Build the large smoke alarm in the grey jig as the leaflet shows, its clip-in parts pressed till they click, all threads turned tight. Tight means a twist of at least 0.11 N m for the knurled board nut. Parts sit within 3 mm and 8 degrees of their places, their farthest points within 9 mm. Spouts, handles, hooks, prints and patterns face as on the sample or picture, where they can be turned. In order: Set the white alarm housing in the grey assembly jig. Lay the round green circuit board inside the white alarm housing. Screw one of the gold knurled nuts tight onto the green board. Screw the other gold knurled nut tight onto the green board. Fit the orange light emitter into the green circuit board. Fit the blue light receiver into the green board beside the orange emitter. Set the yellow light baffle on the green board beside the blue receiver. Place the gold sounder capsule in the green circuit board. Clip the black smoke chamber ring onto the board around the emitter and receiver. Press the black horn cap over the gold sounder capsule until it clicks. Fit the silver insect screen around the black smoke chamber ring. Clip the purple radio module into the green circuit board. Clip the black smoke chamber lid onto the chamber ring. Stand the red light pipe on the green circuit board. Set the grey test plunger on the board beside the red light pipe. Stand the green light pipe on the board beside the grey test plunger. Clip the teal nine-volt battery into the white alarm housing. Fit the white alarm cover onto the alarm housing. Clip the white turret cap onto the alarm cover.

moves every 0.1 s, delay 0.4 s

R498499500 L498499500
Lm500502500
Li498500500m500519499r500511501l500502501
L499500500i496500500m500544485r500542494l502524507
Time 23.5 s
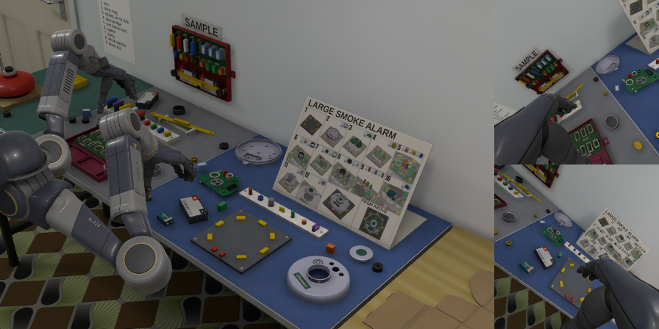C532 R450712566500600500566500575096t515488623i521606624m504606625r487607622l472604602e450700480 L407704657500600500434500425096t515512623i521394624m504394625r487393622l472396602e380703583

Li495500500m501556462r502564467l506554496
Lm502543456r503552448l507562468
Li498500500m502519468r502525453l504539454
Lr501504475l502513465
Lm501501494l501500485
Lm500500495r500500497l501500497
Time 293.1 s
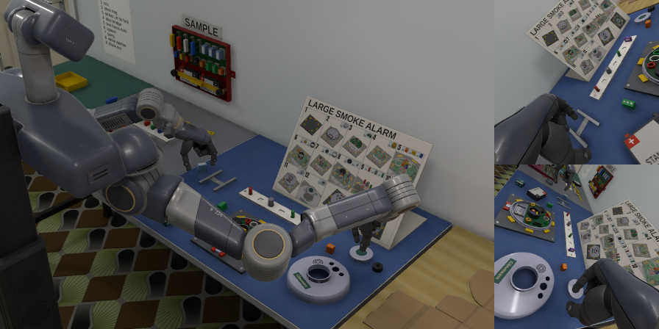C532 R564740547500600500471500596007t515531625i516562625m506544574r490540566l479539560e507701490 L462745643505600501405506470037t515488625i515417626m506457575r490460566l479461560e363726651

L458506526499501501500e467502483
L462509524
L468513519500500501500
L479515512
L490514506500500501500
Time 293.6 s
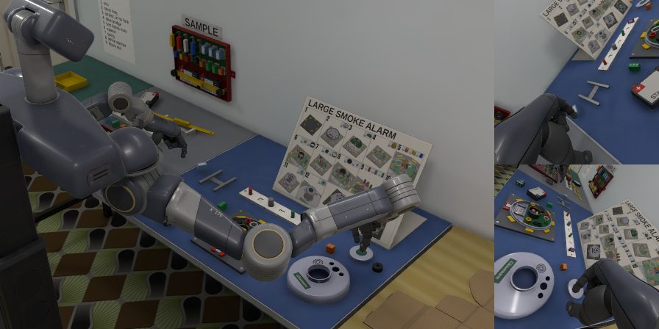C532 R564740547500600500471500596007t515531625i516562625m506544574r490540566l479539560e507701490 L439748657504600501404504471039t515490625i515416626m506457575r490460566l479461560e341729643

L497508502
hold
L499500499
hold
L499500499
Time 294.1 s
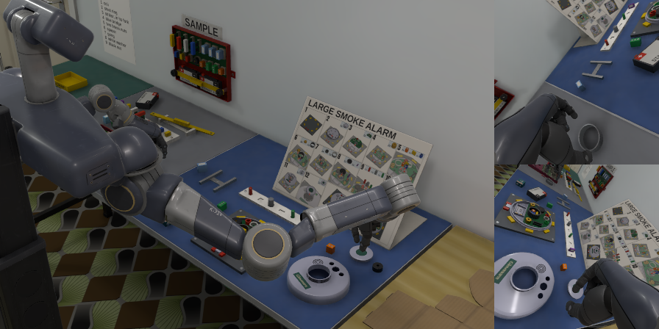C532 R564740547500600500471500596007t515531625i516562625m506544574r490540566l479539560e507701490 L425754666503600500404503472039t515490625i515416626m506457575r490460566l479461560e331732634

L499505499
L500511499500501500500
L500513499
L499512499
L499511500
L498509500
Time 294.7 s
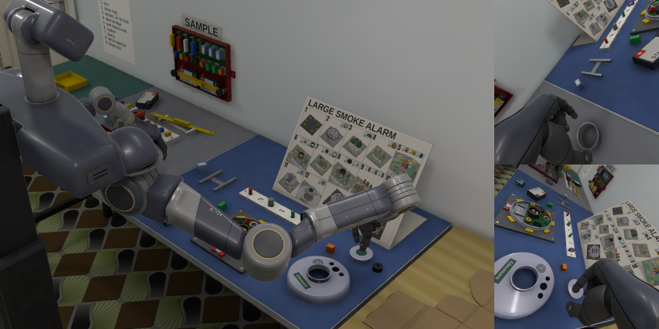C532 R564740547500600500471500596007t515531625i516562625m506544574r490540566l479539560e507701490 L425756666502600500404502472039t515490625i515416626m506457575r490460566l479461560e331732634

L499505500
hold
hold
Lt500495500i500503500
Lt500488500i500511500
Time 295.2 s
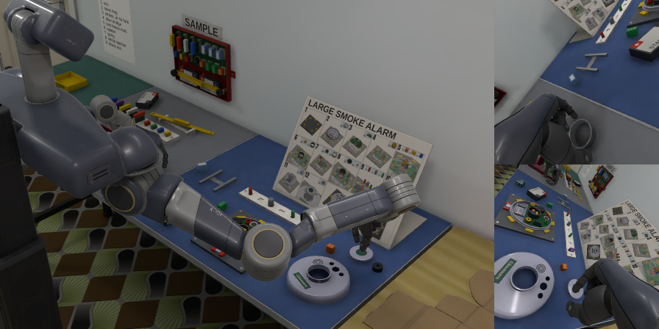C532 R564740547500600500471500596007t515531625i516562625m506544574r490540566l479539560e507701490 L425762666502600500404502473039t515490625i515416626m506457575r490460566l479461560e331735630

hold
Lt500497500i500502500m500500499
Lt501495499i501504499m500500497r500500498l500500498
L499497499r500500497
L499493499t501494499i501507499m500500497l500500497
L499491500i500506499m500500497r500500497e499494507
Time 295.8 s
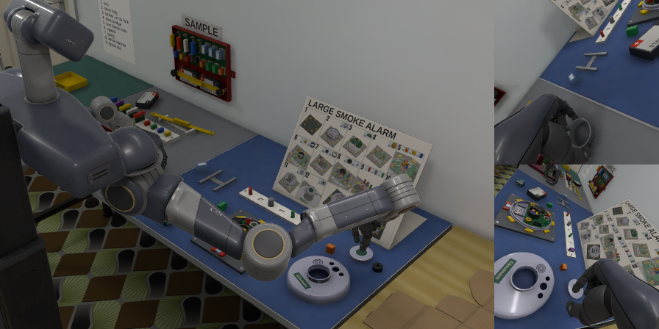C532 R564740547500600500471500596007t515531625i516562625m506544574r490540566l479539560e507701490 L425763666502600500404502473029t515483625i515422626m506457575r490460566l479461560e331735630

L499492500m500500497r500500497l500500498
Lm500500497l500499498
L498498500m500500497r500499498l500499498
L498499500
hold
